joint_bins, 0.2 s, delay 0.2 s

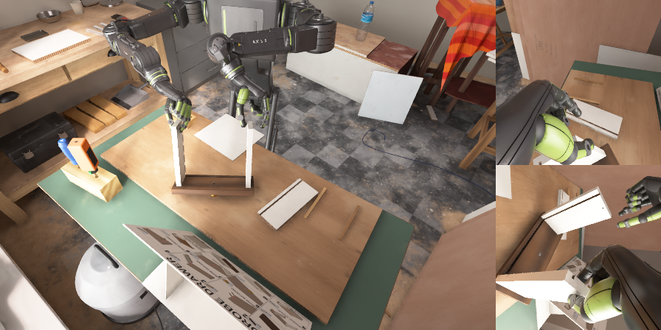R joints 80 43 -76 96 83 -42 -60, 598 -89 1049, 71 7 -70, -10 99 -1, 1, tips 14 36 123, 16 59 124, 7 45 62, -10 43 56, -22 42 51. L joints 103 16 -97 83 63 -116 169, 585 146 1103, 55 8 -83, 16 -99 1, 22, tips 15 -21 125, 15 -73 125, 6 -43 74, -10 -40 66, -22 -39 60. Torso joints 444. Base. Camera 1178 258 1594, -66 -14 -74, -22 98 1

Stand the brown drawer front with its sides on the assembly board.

121 135 128 142 107 137 140 0 128 128 128 128 128 128 128 128 128 128 128 128 128 128 128 128 128 128 128 128 128 128 58 128 128 128 128 128 128 128 128 128 128 128 128 128 128 128 128 128 128 128
